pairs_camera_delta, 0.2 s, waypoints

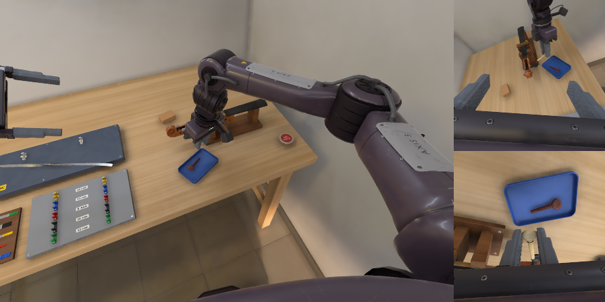R -82 -27 708, -21 50 84, -70 52 -49, 20. L -369 -97 470, 78 -3 62, 19 96 -20, 110. Camera 634, 0 -61 -79

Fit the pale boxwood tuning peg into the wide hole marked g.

R: position x=-1 y=-3 z=+6 rotation rx=-0.3 ry=+9.6 rz=+11.5 grip=-20 | L: position x=+0 y=+0 z=+0 rotation rx=+0.1 ry=-0.1 rz=+0.0
